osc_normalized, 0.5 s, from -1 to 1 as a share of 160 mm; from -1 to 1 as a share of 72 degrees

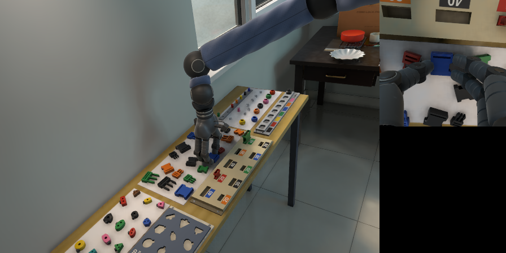R 790 -312 22, 0 0 -100, 3 100 0, 30, tips 0 -27 177, 15 25 178, -15 25 178. Base. Camera 304 387 691, 53 -66 -53, -83 -54 -16

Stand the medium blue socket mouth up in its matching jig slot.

[0.056, -0.017, 0.136, 0.000, 0.001, -0.253, 0.80, 0.000, 0.000, 0.000, 0.000, 0.000, 0.000, 0.000, 0.000, 0.000, 0.000, 0.000, 0.000]
